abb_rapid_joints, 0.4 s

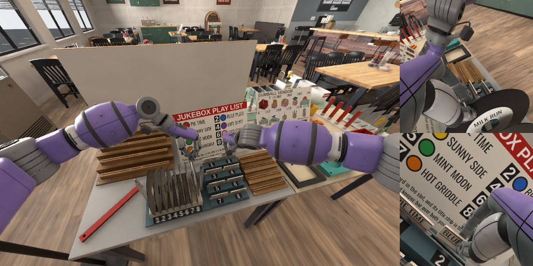R joints 97 35 -103 95 41 -48 52, 559 -84 156, 8 -12 -99, 89 46 1, 0, tips 16 39 124, 21 53 125, 4 52 125, -12 50 122. L joints 80 45 -66 96 105 -65 -30, 442 74 245, -26 -16 -95, -27 96 -8, 0, tips 16 -42 124, 22 -54 126, 5 -54 125, -13 -52 122. Torso joints 483. Base. Head 6 42. Camera 142 9 640, 73 8 -67, 11 -99 0
T_ROB_R: MoveAbsJ [97.1,35.1,-103.4,94.6,41.2,-48.1,52.0], vmax, fine, tool0;
T_ROB_R: g_MoveTo 0.0;
T_ROB_R: Set_thumb [15.7,39.4,124.1];
T_ROB_R: Set_index [21.5,53.1,125.1];
T_ROB_R: Set_middle [3.7,52.0,125.2];
T_ROB_R: Set_ring [-12.5,50.4,121.7];
T_ROB_L: MoveAbsJ [79.6,45.4,-65.8,96.5,105.0,-65.2,-30.1], vmax, fine, tool0;
T_ROB_L: g_MoveTo 0.0;
T_ROB_L: Set_thumb [15.5,-41.8,124.3];
T_ROB_L: Set_index [21.8,-54.4,125.5];
T_ROB_L: Set_middle [4.5,-53.7,124.8];
T_ROB_L: Set_ring [-12.8,-51.6,121.8];
Set_torso [483.1];
Set_base [0.0,0.0,0.0];
Set_head [6.1,42.4];

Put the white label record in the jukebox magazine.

T_ROB_R: MoveAbsJ [96.1,35.5,-103.1,95.6,37.9,-48.7,54.2], vmax, fine, tool0;
T_ROB_R: Set_thumb [17.1,53.6,119.0];
T_ROB_R: Set_index [20.6,44.6,121.8];
T_ROB_R: Set_middle [4.1,49.2,123.4];
T_ROB_R: Set_ring [-12.2,48.9,121.0];
T_ROB_L: MoveAbsJ [80.1,45.0,-66.1,96.2,104.6,-65.8,-29.6], vmax, fine, tool0;
T_ROB_L: Set_thumb [15.8,-55.4,119.2];
T_ROB_L: Set_index [20.8,-44.8,121.9];
T_ROB_L: Set_middle [4.7,-51.6,124.0];
T_ROB_L: Set_ring [-12.2,-49.5,120.4];
Set_base [-0.1,0.0,0.0];
Set_head [6.1,42.3];
